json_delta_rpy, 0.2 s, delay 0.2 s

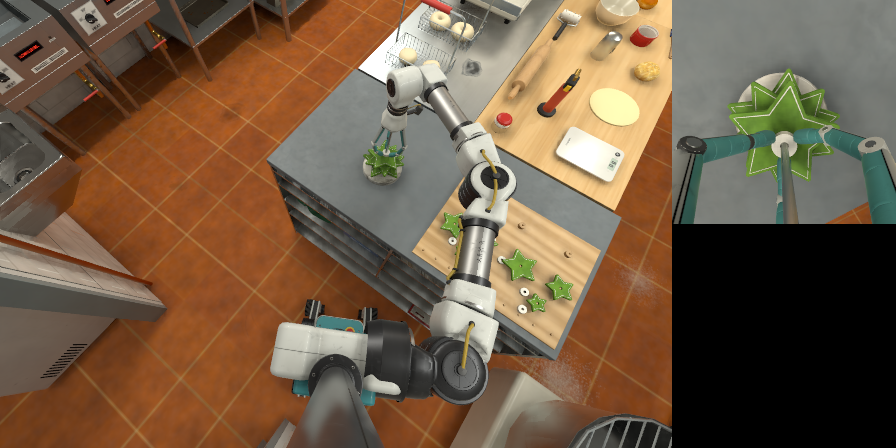R 690 -86 113, -4 0 -100, -100 2 4, 22, tips 0 -16 200, 16 9 199, -15 9 199. Base. Camera 46 2 1027, 35 5 -93, 14 -99 0

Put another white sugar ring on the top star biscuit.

{"arm": {"grip": 0.15, "thumb": {"thumb_x": 0.0, "thumb_y": -1.9, "thumb_z": 0.3}, "index": {"index_x": 2.4, "index_y": 0.8, "index_z": 0.4}, "middle": {"middle_x": -0.3, "middle_y": 1.1, "middle_z": 0.2}}}
